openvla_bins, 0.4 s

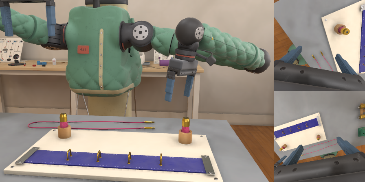R -277 -154 645, 0 97 23, -98 -4 17, 110. L 139 14 836, -13 96 25, -64 11 -76, 110. Camera 334, 0 -97 -23

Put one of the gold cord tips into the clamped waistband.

128 128 128 128 128 128 255 107 136 131 131 110 123 255
